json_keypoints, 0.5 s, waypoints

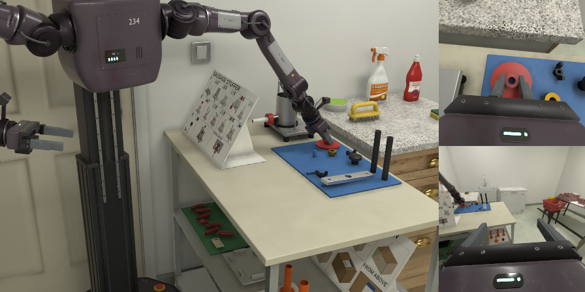R 340 -282 336, 54 83 -14, 84 -53 12, 110. L 232 815 36, 15 58 -80, 97 -26 0, 29. Base. Camera 1532 -673 821, -74 54 -39, 59 81 0
{"right": {"points": [275.1, -381.0, 353.0, 285.5, -247.2, 328.2, 394.7, -316.1, 343.2]}, "left": {"points": [213.6, 745.4, 132.1, 255.5, 809.1, 36.3, 208.5, 821.6, 36.4]}, "base": [0.0, 0.0, 0.000]}

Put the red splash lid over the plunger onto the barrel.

{"right": {"points": [275.1, -381.1, 353.1, 285.5, -247.3, 328.4, 394.7, -316.2, 343.2]}, "left": {"points": [161.1, 745.9, 297.6, 208.1, 803.3, 201.1, 171.9, 819.4, 201.2]}, "base": [0.1, 0.0, 0.000]}
